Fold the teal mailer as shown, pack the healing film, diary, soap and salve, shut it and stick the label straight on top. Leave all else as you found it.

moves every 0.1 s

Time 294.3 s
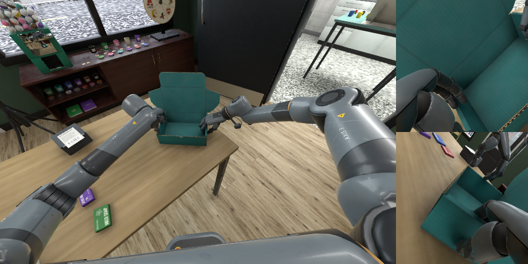C550 R513649376486599501401486509004t517552621i526571624m506573623r485574621e580557314 L450635372497600495482494402046t517484623i526423624m506420624r485422621e406598272 E494550

Rm500496500r500496499 Lm500491503
hold
Rm500497499
Lm500492503
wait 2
Ri500490498 L501513498m500492503
Ri500490498 Lm500493503
Ri500490498m500497499
Ri500490498
Ri500490498
Ri500490498 L501513498m500494503
Ri500490498 Lt500503500i500497500m500491503r500497500
Ri500490498 L501509498t500509500i501491500m500484502r499492500
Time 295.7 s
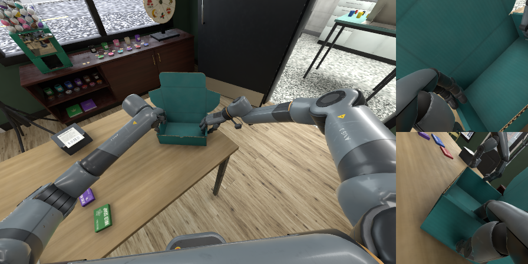C550 R513649376486599501401485509004t517551621i526571624m506573623r485573621e581557314 L450635372497600495482494402046t517484623i526422624m506421624r485422621e407598272 E494550

Ri500490498 L501504498t500514500i501487500m500477501r499487500
Ri500490498 L501496499t500517500i501484500m500472501r499484500
Rt506523488 L500488500t500514500i501487500m500470497r499487500
R499499500t505523489i500487497m500494499 L497481500i501492500m500488498r499492499
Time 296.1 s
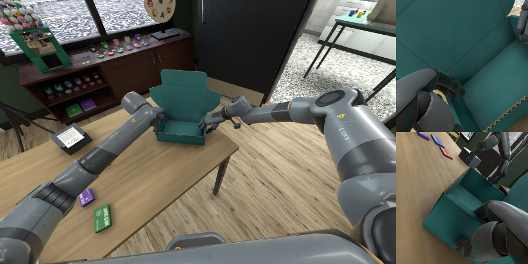C550 R512649375485599501401485508004t518553621i526573624m506574624r485573621e581557313 L451632371498600492481492402088t517503623i528404625m506392625r483404622e407597272 E494550

R501499498501499501500m500494498 L494478498m500505499
R503500497501498501500 L488479497m500512501
R503501497500498501500i499485496 L483483497m500509501
R502501497500497500500 L477486496500499500500m500504500
